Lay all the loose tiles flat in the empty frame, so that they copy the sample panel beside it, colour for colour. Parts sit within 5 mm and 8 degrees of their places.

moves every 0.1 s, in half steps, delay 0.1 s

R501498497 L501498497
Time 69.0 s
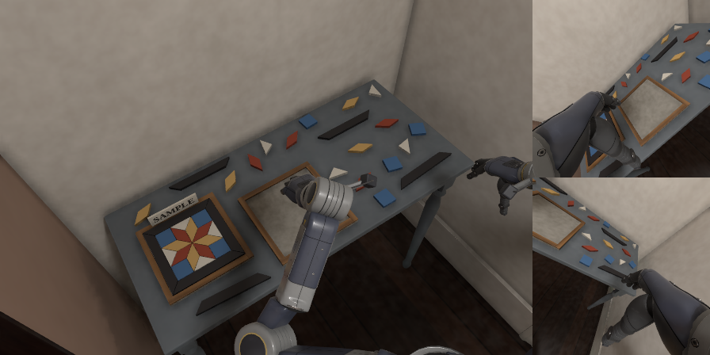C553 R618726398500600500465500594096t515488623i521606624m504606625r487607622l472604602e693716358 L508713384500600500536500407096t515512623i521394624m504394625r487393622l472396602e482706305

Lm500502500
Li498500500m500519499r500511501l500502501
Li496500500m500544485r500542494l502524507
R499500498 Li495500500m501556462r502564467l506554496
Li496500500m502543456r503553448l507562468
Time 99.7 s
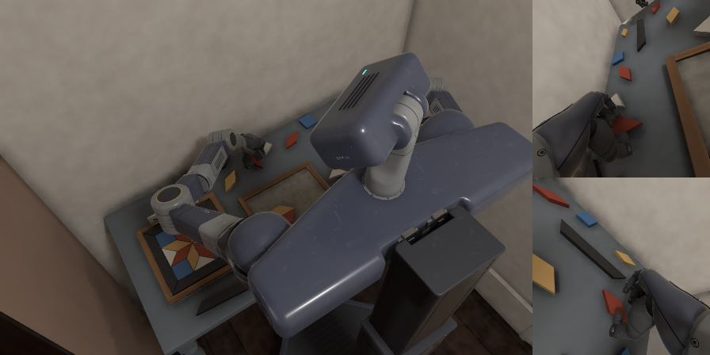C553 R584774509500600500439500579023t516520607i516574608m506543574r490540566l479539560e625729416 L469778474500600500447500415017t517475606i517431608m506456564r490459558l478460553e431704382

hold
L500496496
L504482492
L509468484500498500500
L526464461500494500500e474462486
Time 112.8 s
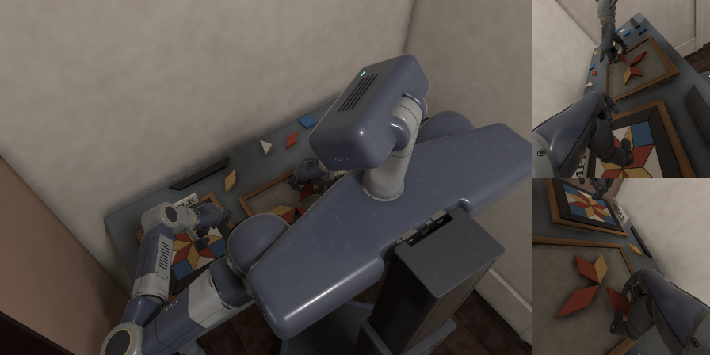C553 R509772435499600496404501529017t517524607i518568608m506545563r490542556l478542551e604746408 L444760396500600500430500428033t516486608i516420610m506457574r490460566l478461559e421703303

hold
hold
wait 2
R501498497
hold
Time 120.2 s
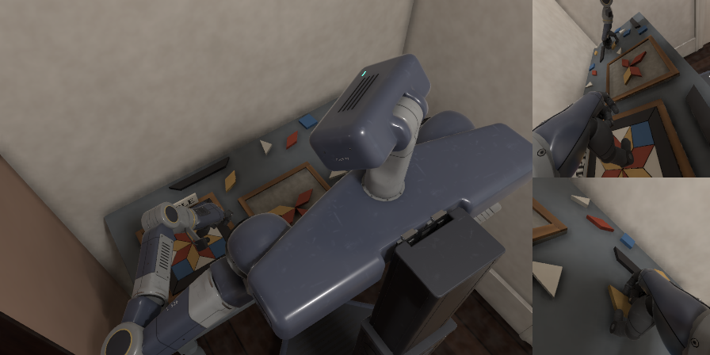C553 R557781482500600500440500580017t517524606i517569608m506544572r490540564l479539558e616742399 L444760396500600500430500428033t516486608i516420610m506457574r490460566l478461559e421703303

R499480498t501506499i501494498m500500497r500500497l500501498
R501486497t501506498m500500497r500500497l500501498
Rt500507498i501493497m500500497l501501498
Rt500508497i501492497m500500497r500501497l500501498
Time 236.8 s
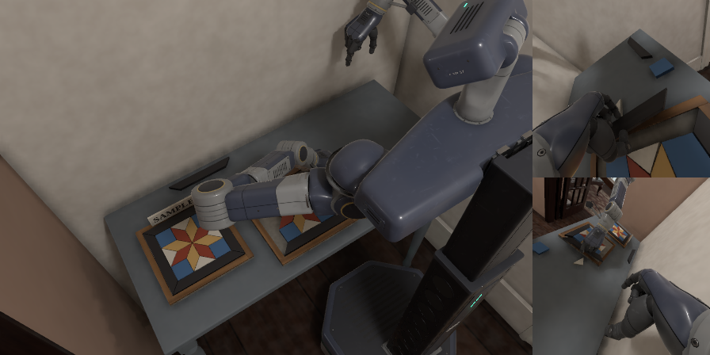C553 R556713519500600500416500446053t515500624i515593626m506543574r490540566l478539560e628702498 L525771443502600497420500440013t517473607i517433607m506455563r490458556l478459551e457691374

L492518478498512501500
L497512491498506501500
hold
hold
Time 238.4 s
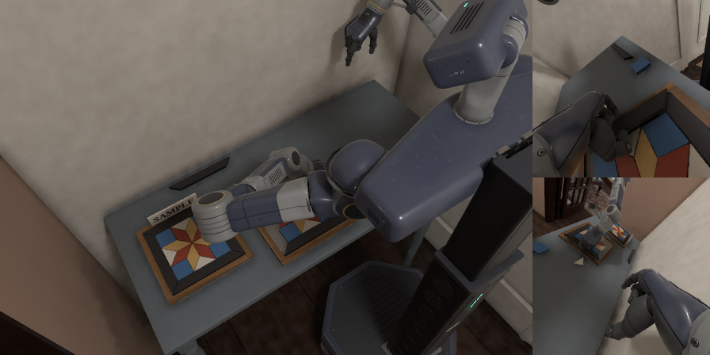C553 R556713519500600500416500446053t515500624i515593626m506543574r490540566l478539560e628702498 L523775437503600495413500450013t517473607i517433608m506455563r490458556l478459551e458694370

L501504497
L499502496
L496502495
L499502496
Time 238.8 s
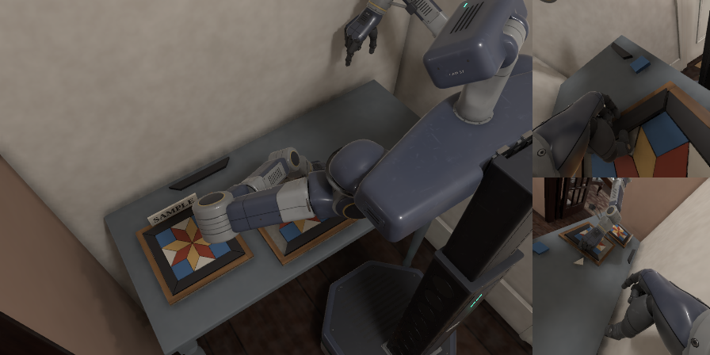C553 R556713519500600500416500446053t515500624i515593626m506543574r490540566l478539560e628702498 L522776437503600494413500450013t517473607i517433608m506455563r490458556l478459551e458695370

L501504497
L502504499
L502502499t500493497i501506498m500500499r500499499
Lt500498499i500502499m500500499r500499500
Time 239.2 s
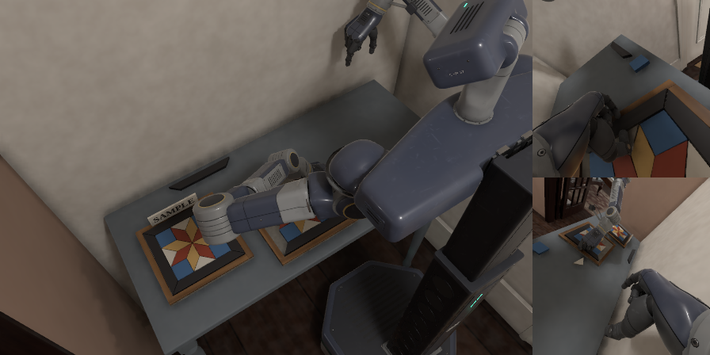C553 R556713519500600500416500446053t515500624i515593626m506543574r490540566l478539560e628702498 L522777437504600494413500450013t517473607i517433608m506455563r490458556l478459551e458696370

Lt500501500i500499500m500500501r500501500
Lt500503500i500498500m500500501r500501500
hold
Li500498500m500501505r500501504l500501501
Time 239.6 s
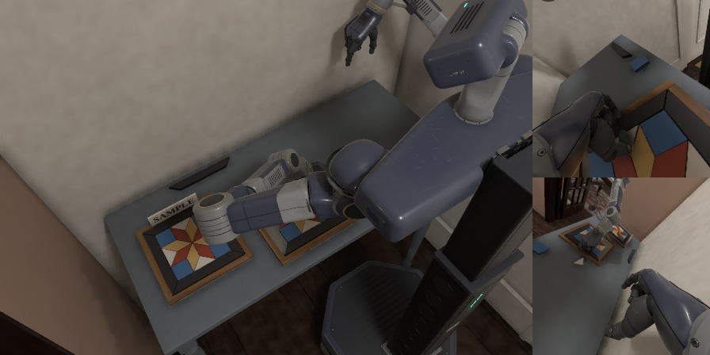C553 R556713519500600500416500446053t515500624i515593626m506543574r490540566l478539560e628702498 L522777437504600494413500450015t517474607i517432608m506455564r490458556l478459551e458696370

Lm500501507l501502505
Lm500501507r500501507l500501504
Lm500500506l500501503
Lr500500504l500500502
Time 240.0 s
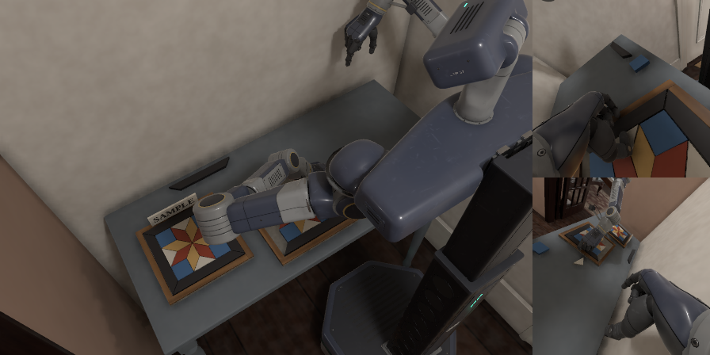C553 R556713519500600500416500446053t515500624i515593626m506543574r490540566l478539560e628702498 L522777437503600494413500450017t517475607i517431608m506457571r490460562l478460555e458696370

Lr500500502
L502498499m500500501r500500502l501500502
L506484498
L516470496l500500502
L548468493503500501500l500500502e494472530
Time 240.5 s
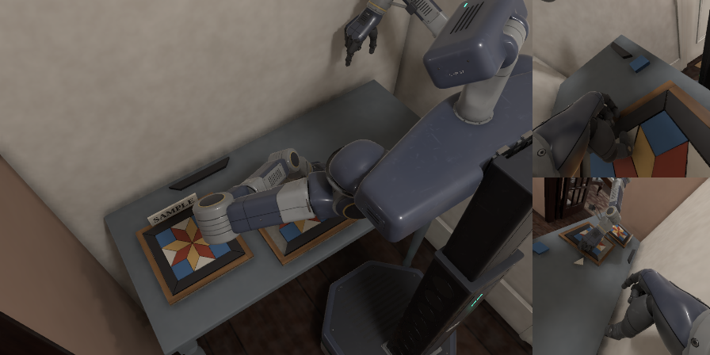C553 R556713519500600500416500446053t515500624i515593626m506543574r490540566l478539560e628702498 L523776437504600494413500450017t517475607i517431608m506456574r490460565l479460558e458696370

L583474488503500503500t499504500i499496500e496476559
L607484484503500503500t498511502i498489502e504502575
L617494482505500502500i498490502e516546571
L620498483505500502500e529588562
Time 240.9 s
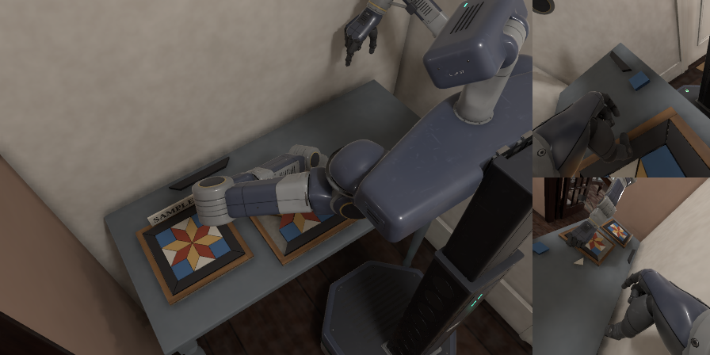C553 R556713519500600500416500446053t515500624i515593626m506543574r490540566l478539560e628702498 L538771435502600496413499450023t516479607i516427608m506456574r490460566l478461560e457692380

L613498483505500502500
L598504487504498500500
L577510488504498500500
L550516492
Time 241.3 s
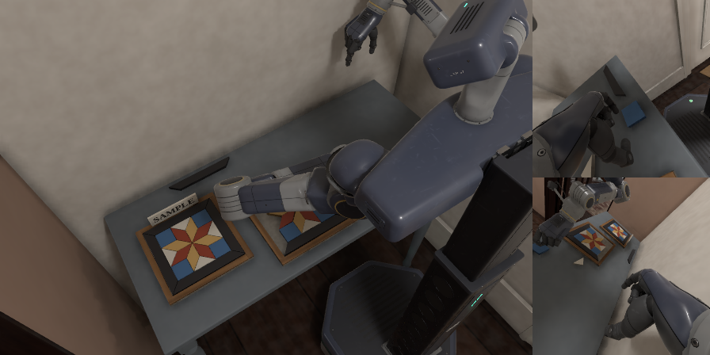C553 R556713519500600500416500446053t515500624i515593626m506543574r490540566l478539560e628702498 L562771432501600499413500450033t515486609i515420610m506456574r490460566l478460560e466713393

L528518496
L511512496
L503504497
hold
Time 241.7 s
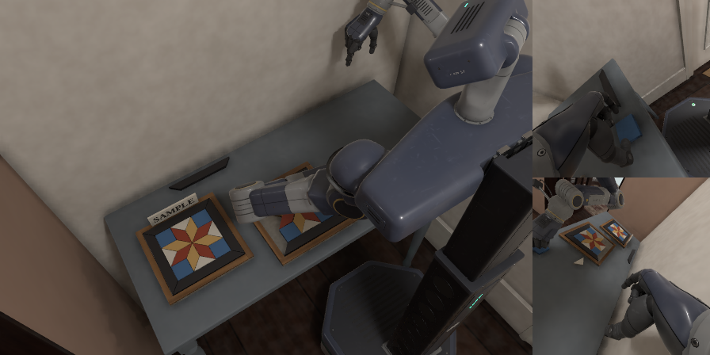C553 R556713519500600500416500446053t515500624i515593626m506543574r490540566l478539560e628702498 L570774431500600500413500450033t515486609i515420610m506456574r490460566l478460560e472721395

L499500498
hold
hold
L501512497
L501524497
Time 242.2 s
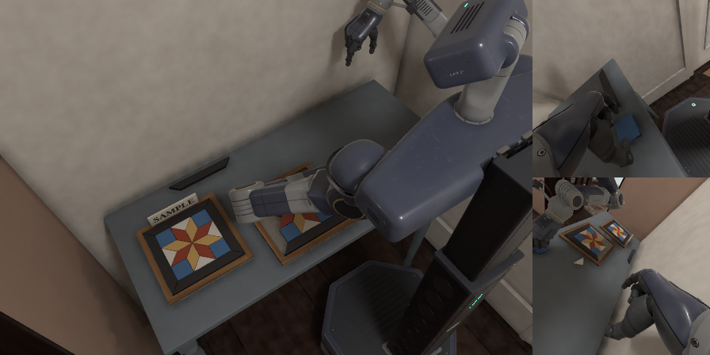C553 R556713519500600500416500446053t515500624i515593626m506543574r490540566l478539560e628702498 L570775431500600500413500450033t515486609i515420610m506456574r490460566l478460560e472721395

L501524497
L500520500
L500516500
L501512497t501498499i500501500
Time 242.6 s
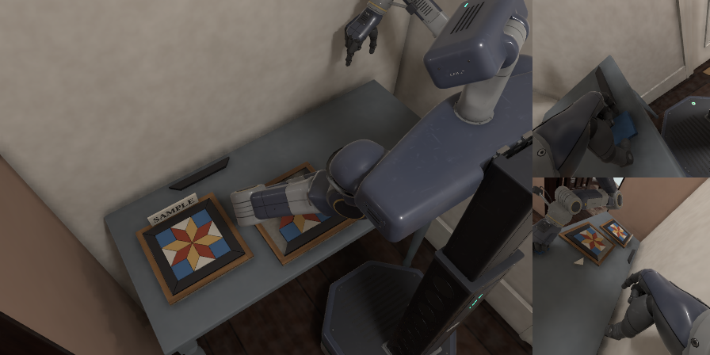C553 R556713519500600500416500446053t515500624i515593626m506543574r490540566l478539560e628702498 L570780431500600500413500450033t515486609i515420610m506456574r490460566l478460560e473723394

Lt501497499i501503499l501500499
L499502498t501498498i501502498l501500500
Lt500497500i500503499
Lt500495499i500505499m500500497r500500497l500500498
Lt500492499i501507498
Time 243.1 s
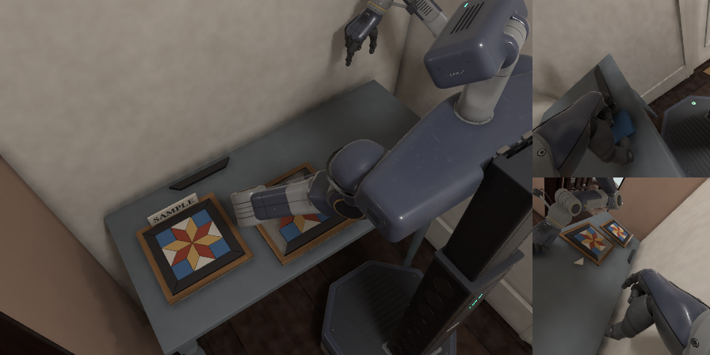C553 R556713519500600500416500446053t515500624i515593626m506543574r490540566l478539560e628702498 L570781431500600500413500450029t516484607i516422608m506456574r490460566l479461559e473723393

L501498497m500500497l501500497
L501494497t501493498i501506498m500500497r500500497l501500498
L501488497t501495498i501505498m500500497l501500498
L501482497t501494498m500500497r500500497l500500498
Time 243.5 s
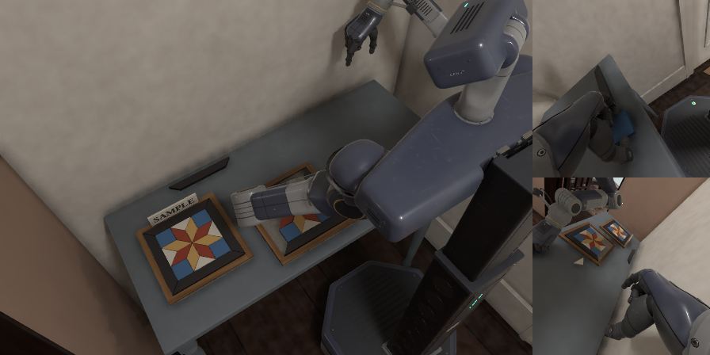C553 R556713519500600500416500446053t515500624i515593626m506543574r490540566l478539560e628702498 L570781431500600500413500450027t516482607i516424608m506456570r490460563l479460556e473723394

L501482497i501506498m500500497l500500498
hold
Lt500492498i501508498m500499497r500499498l500499498
hold
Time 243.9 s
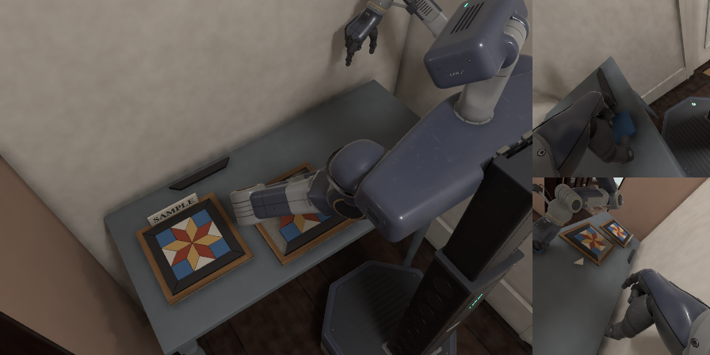C553 R556713519500600500416500446053t515500624i515593626m506543574r490540566l478539560e628702498 L570778431500600500413500450027t517482607i517424608m506456567r490460560l479460554e473722394

hold
L493482498t500491498i501509498m500500498r500499498l500499498
L480466499
L448464498498500501500
L414472498i501509497r500499499
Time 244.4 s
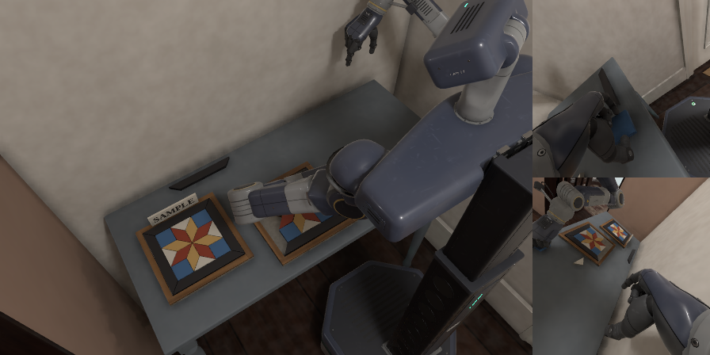C553 R556713519500600500416500446053t515500624i515593626m506543574r490540566l478539560e628702498 L568774431500600500413500450027t517482607i516424608m506455563r490459557l478459551e471720394

L392484496497502499500
L383494495497502497500
L378498499497500497500e468380437
L379500500496498500500e484430416
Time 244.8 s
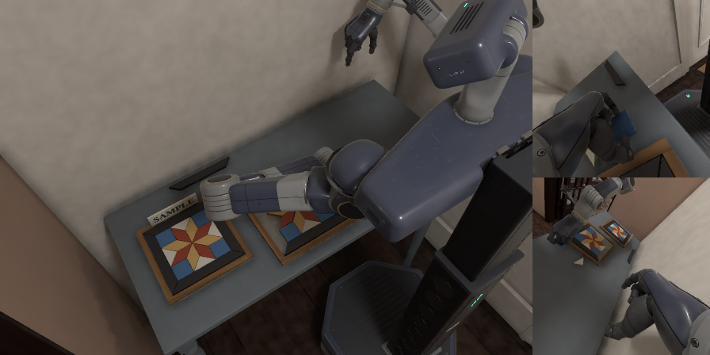C553 R556713519500600500416500446053t515500624i515593626m506543574r490540566l478539560e628702498 L546770430501600498413500451027t517482607i516424608m506456563r490458556l478459551e458694383

L382500499496500500500e497478405
L382498497497502497500e506502408
L379498496497502497500
L380498498497502497500
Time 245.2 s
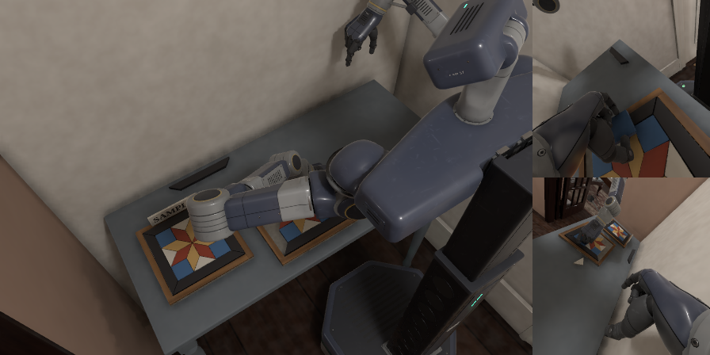C553 R556713519500600500416500446053t515500624i515593626m506543574r490540566l478539560e628702498 L519770431502600496413500450027t517482607i516424608m506456563r490458556l478459551e457686363

L382500499e509512467
L386500498496502500500e504506488
L401504498e501508502
L421510500e500512506
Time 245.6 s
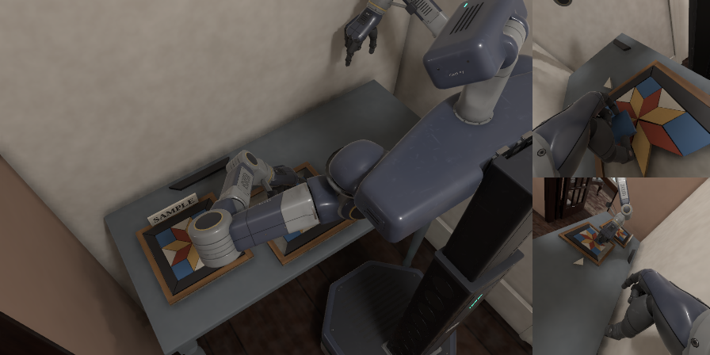C553 R556713519500600500416500446053t515500624i515593626m506543574r490540566l478539560e628702498 L492770430504600494413500451027t517482607i516424608m506456563r490458556l478459551e459689353

L448516498498500501500e499510509
L471520498
L489514498
hold
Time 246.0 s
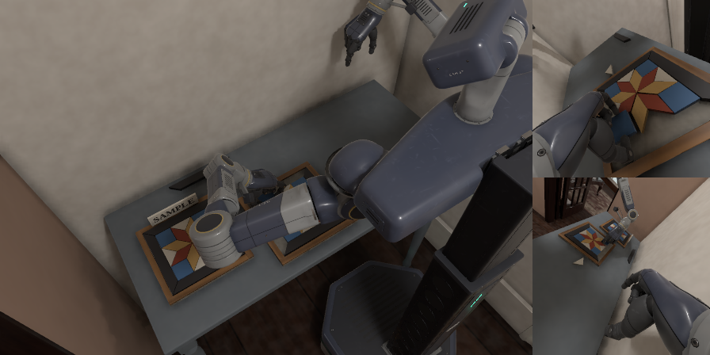C553 R556713519500600500416500446053t515500624i515593626m506543574r490540566l478539560e628702498 L479774430505600492413500451027t517482607i516424608m506456563r490458556l478459551e459691354

hold
hold
hold
hold
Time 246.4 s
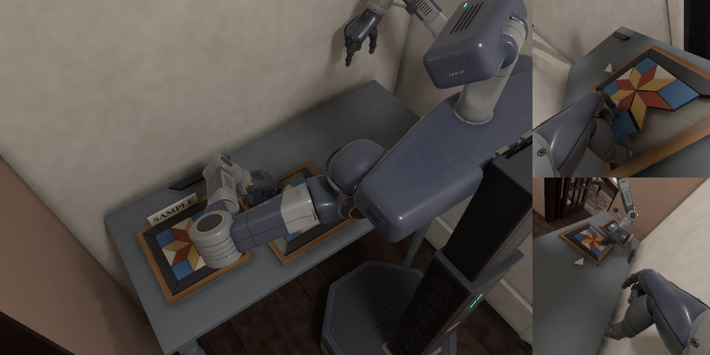C553 R556713519500600500416500446053t515500624i515593626m506543574r490540566l478539560e628702498 L479774430504600492413500451027t517482607i516424608m506456563r490458556l478459551e459692355

hold
hold
L504498500
hold
L502498499
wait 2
L501498497497500499500
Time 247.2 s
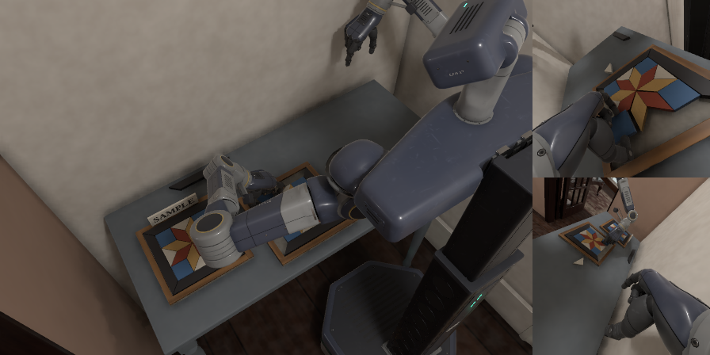C553 R556713519500600500416500446053t515500624i515593626m506543574r490540566l478539560e628702498 L479774430504600492413500451027t517482607i516424608m506456563r490458556l478459551e459692355

L501500497494500496500
L501502497
L502506499
L503508497
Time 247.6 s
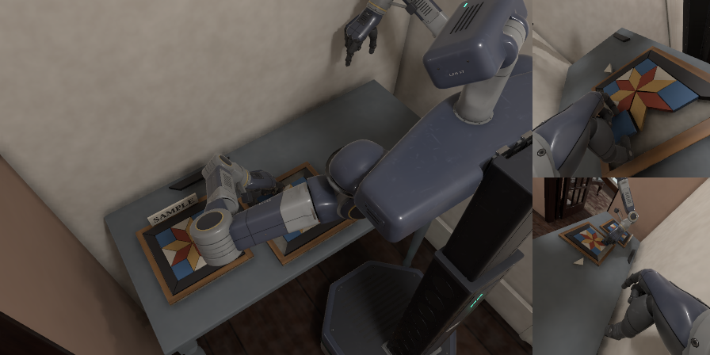C553 R556713519500600500416500446053t515500624i515593626m506543574r490540566l478539560e628702498 L479775430506599490413500451027t517482607i516424608m506456563r490458556l478459551e459692356

L503508497t499492498m500499500r499499499
L503506497
L506504498
L507502497
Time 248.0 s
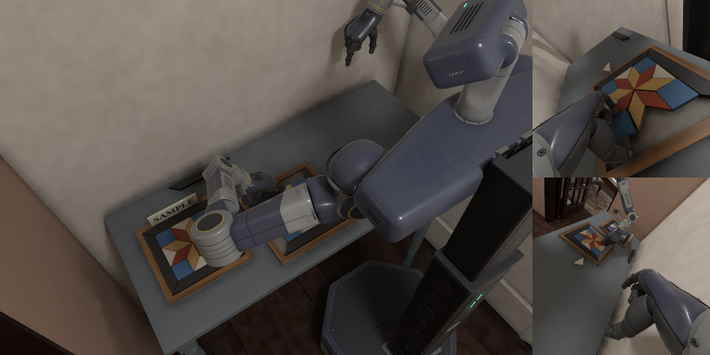C553 R556713519500600500416500446053t515500624i515593626m506543574r490540566l478539560e628702498 L479777429506599490413500451027t516482607i516424608m506455563r490457556l478458551e459693356

Lt500493498i501508497
L503500497t500497499i500503499
Lt500501500i500499500
Lt500502500i500498500
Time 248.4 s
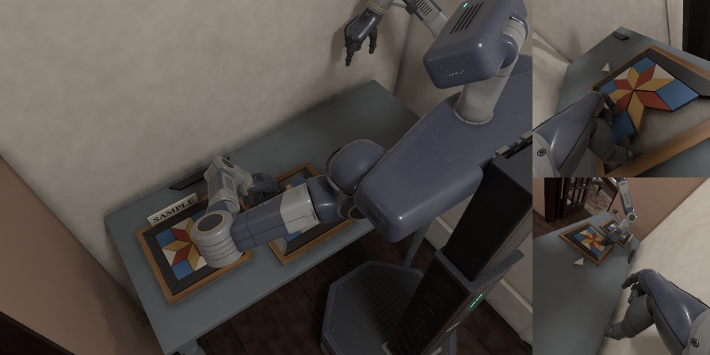C553 R556713519500600500416500446053t515500624i515593626m506543574r490540566l478539560e628702498 L480777429506599490413500451028t516482607i516424608m506455563r490457556l478458551e459694356

Lt500503501i500497500
Lm500501504r500501502l500501501
Li500499500m500501505
Lm500501505
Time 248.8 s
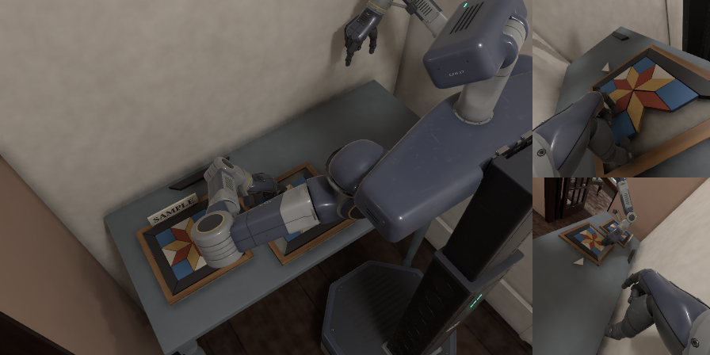C553 R556713519500600500416500446053t515500624i515593626m506543574r490540566l478539560e628702498 L480777429506599490413500451031t516484608i516421608m506455564r490457556l478459551e459694356

Lr500500502l500500502
hold
Lr500500502
L502498499l501500502
L498484501500496500500r500501501
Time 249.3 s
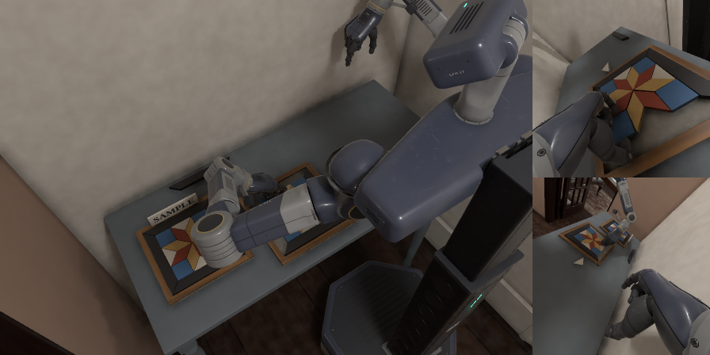C553 R556713519500600500416500446053t515500624i515593626m506543574r490540566l478539560e628702498 L480777429506599490413500451031t516485608i516421608m506456569r490458559l478459553e459694356

L491470505500488500500m500500501r500501503l501501502e498480494
L468468518503474501500m500501503r500502503l501502503e499482492
L445472535503458503500t500497499i500503500m500501506r500501506l501501505e500488494
L431482543503448503500t501496499i501505500e500496496
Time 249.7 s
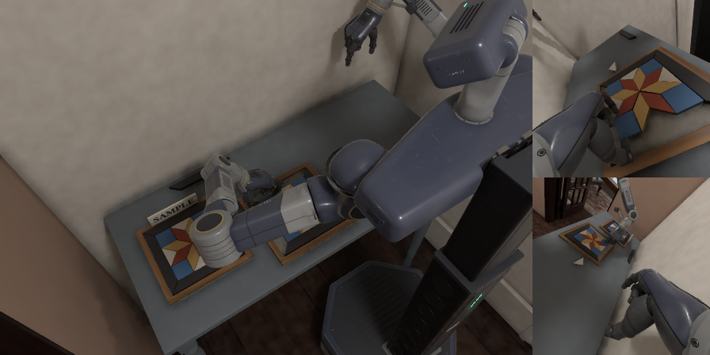C553 R556713519500600500416500446053t515500624i515593626m506543574r490540566l478539560e628702498 L477772431507599491418500442031t516485608i516421608m506456570r490459562l479460556e459691354

L427492544503442503500r500500503l500500502e499498503
L429496544504438505500t501496499i501505499e498496505
L431498543502438506500t500496499e498490505
L434500541502438506500i500503500e495486515
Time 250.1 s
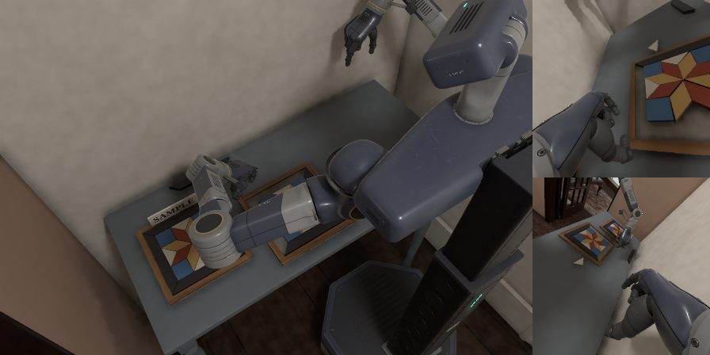C553 R556713519500600500416500446053t515500624i515593626m506543574r490540566l478539560e628702498 L461770441507600496450500414024t516481607i517426608m506457575r490460566l479461560e459689354

L434500541502436506500t500500499i500502500m500500499r500500499e492474520
L435498543502436506500t500501500r501500500e489462538
L433498544500438506500i500502499r500500499e487448556
L433500544500440506500t500497500i500504499m500500498r500500498l500500498e489440579
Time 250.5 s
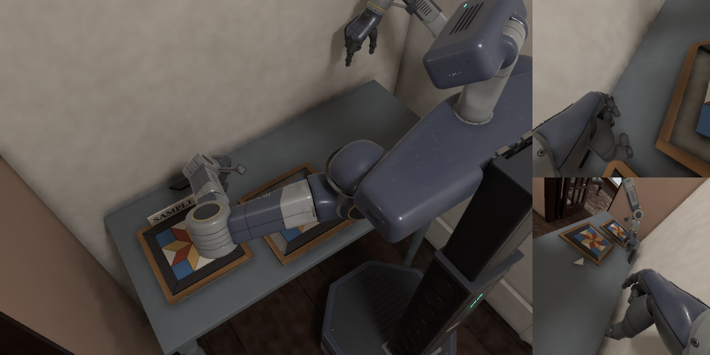C553 R556713519500600500416500446053t515500624i515593626m506543574r490540566l478539560e628702498 L446770451505600499495500400021t516479606i517429608m506457574r490460566l479461560e458684358

L431502545498442507500t500499500i500501500m500499500r499500500l501500500e495440596
L435504543498450507500t501498500i500498501r500500501e501458596
L446508537500460504500l500500501e505484577
L462514525500472504500m500500501e506500555
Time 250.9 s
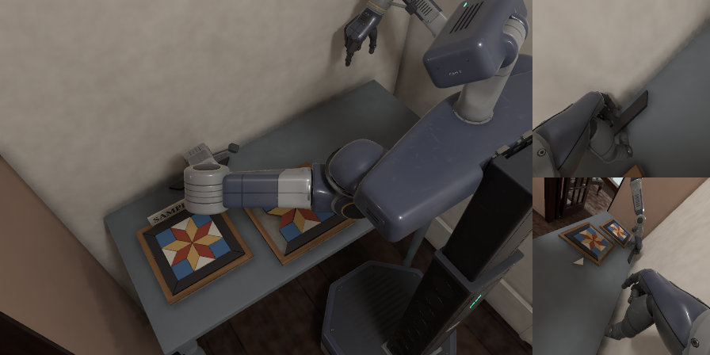C553 R556713519500600500416500446053t515500624i515593626m506543574r490540566l478539560e628702498 L431771461502600500537499407019t516477606i517431607m506456573r490460565l479461559e456673376

L477516513500482504500e504508539
L493512505e501512521
L498504501501498502500
Li499498500
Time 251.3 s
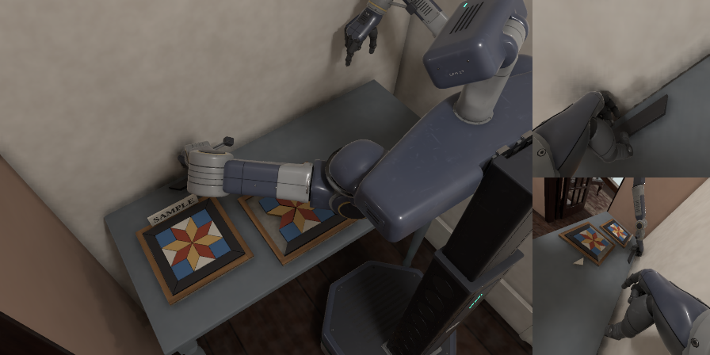C553 R556713519500600500416500446053t515500624i515593626m506543574r490540566l478539560e628702498 L425774464500600500550500414018t517477606i517431608m506456574r490460566l478461560e457673383

hold
L501500502
Li499497500
hold
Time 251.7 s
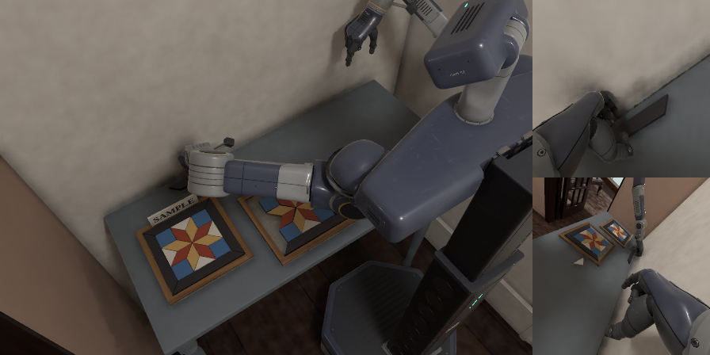C553 R556713519500600500416500446053t515500624i515593626m506543574r490540566l478539560e628702498 L425774464499600501550501414018t517477606i517431608m506456574r490460566l478461560e457674384

hold
L498510501497498499500
L496522501i499496500
L499528503e497542497
L499524503497500497500
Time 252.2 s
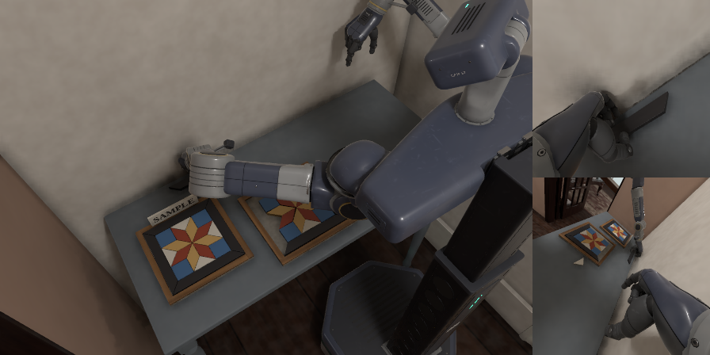C553 R556713519500600500416500446053t515500624i515593626m506543574r490540566l478539560e628702498 L424777464499600501551501414018t517477606i517430608m506456574r490460566l478461560e457675384

L499520503
L500514504i500498500
Lt500498499i500502499m500500499r500500499e500522500
L502504506497500499500t500495499i501505498m500500497r500500497l501500498
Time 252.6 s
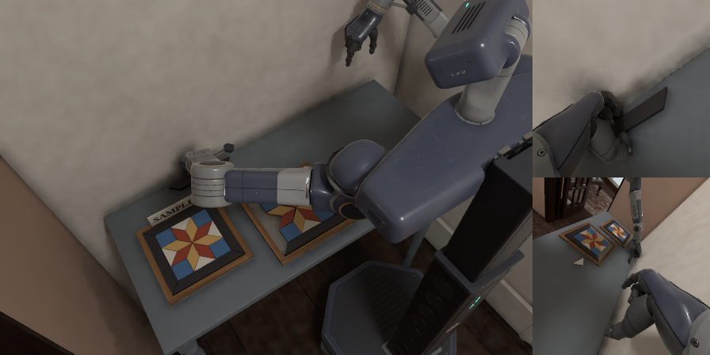C553 R556713519500600500416500446053t515500624i515593626m506543574r490540566l478539560e628702498 L424781464500600501551501414018t517477606i517431607m506456574r490460566l478461560e457681383

Lt500492498i501506498
Lt500492498i501506498m500500497r500500497l501499497
Lm500500497r500500497
L503500501t501492498m500500497r500500497l501500497
